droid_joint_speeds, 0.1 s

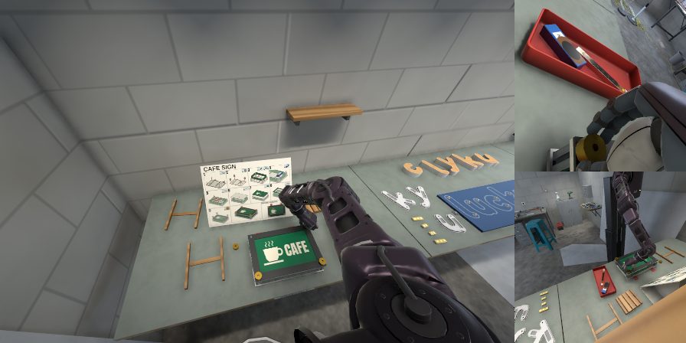R joints 63 40 -120 47 87 -74 155, 407 -434 895, 0 0 -100, -75 -66 0, 24, tips 12 21 104, 21 57 105, 5 58 105, -8 33 49, -18 33 44. Torso joints 878. Base. Head -28 42. Camera 126 -42 1606, 66 -34 -67, -47 -89 0

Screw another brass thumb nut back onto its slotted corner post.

[0.27, 0.40, -0.45, 1.27, -1.46, 0.51, -0.21, 0.69, 0.000, 0.000, 0.000, 0.000, 0.000, 0.000, 0.000, -0.016, 0.000, 0.000, 0.000, 0.000, 0.000, 0.000, 0.000, 0.000, 0.000, 0.000, 0.00, 0.00, 0.00]
